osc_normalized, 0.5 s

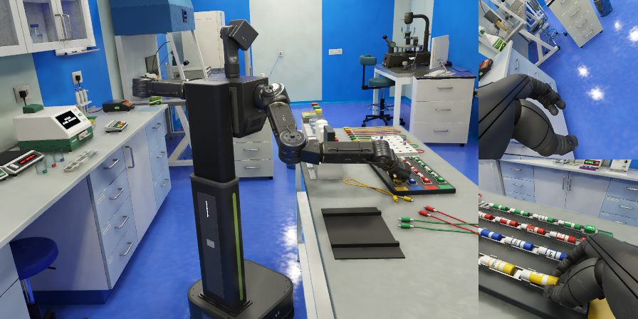R 179 -669 40, 44 36 -82, 64 -77 0, 3, tips 13 28 104, 13 50 105, 6 37 54, -9 36 48, -18 35 44. L 279 532 135, 0 0 -100, -67 -74 0, 36, tips 13 -15 105, 20 -64 105, 6 -64 105, -8 -34 55, -18 -33 50. Base. Camera -1220 -1184 614, 69 64 -32, 66 -75 -6

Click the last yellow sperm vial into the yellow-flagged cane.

[0.008, 0.010, 0.030, 0.000, 0.000, 0.000, 0.83, 0.000, -0.053, 0.015, -0.011, 0.057, 0.013, 0.000, 0.000, 0.000, 0.000, 0.000, 0.000, 0.000, 0.000, 0.000, 0.000, 0.000, 0.000, 0.000, 0.000, 0.000, 0.11, 0.000, 0.000, 0.000, 0.000, 0.000, 0.000, 0.000, 0.000, 0.000, 0.000, 0.000, 0.000, 0.000, 0.000, 0.000, 0.000, 0.000, 0.000]
